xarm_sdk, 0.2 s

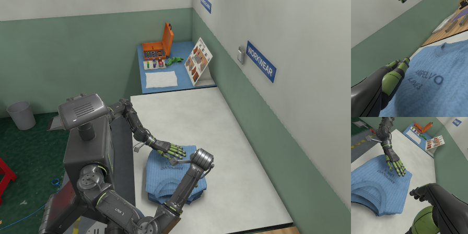R 460 -191 292, 0 0 -100, 14 99 0, 96, tips 15 -12 123, 21 106 124, 4 106 126, -13 107 122, -28 105 102. L 387 104 72, 38 -23 -90, -76 47 -44, 30, tips 55 -104 74, 27 -143 97, 4 -154 102, -17 -145 98, -40 -124 85. Base. Camera 280 -914 1173, 11 78 -61, 99 -16 -2
right.set_servo_cartesian([459.7, -191.0, 292.1, -179.9, 0.0, 171.7])
right.set_gripper_position(850)
right.move_thumb(14.9, -12.2, 123.0)
right.move_index(21.2, 105.7, 124.2)
right.move_middle(3.7, 105.8, 125.6)
right.move_ring(-12.5, 106.7, 121.6)
right.move_little(-28.2, 104.5, 102.1)
left.set_servo_cartesian([386.8, 103.7, 71.8, -153.7, 0.1, -121.6])
left.set_gripper_position(264)
left.move_thumb(55.3, -103.7, 74.1)
left.move_index(27.0, -143.4, 97.2)
left.move_middle(4.4, -153.7, 101.5)
left.move_ring(-17.5, -144.9, 97.7)
left.move_little(-39.7, -123.5, 84.8)
base.move(0.0, 0.0, 0.0)

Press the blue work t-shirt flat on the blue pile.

right.set_servo_cartesian([459.6, -191.1, 292.1, -179.9, 0.0, 171.7])
right.move_thumb(15.1, -12.0, 123.4)
right.move_index(21.2, 105.5, 124.5)
right.move_middle(3.7, 105.9, 125.6)
right.move_ring(-12.5, 107.2, 121.8)
right.move_little(-28.1, 104.7, 102.2)
left.set_servo_cartesian([385.8, 96.8, 61.0, -153.0, 0.1, -119.1])
left.move_thumb(55.3, -103.7, 74.2)
left.move_index(27.1, -143.4, 97.1)
left.move_middle(4.5, -152.9, 101.5)
left.move_little(-39.9, -124.6, 83.9)
base.move(0.0, 0.2, 0.0)
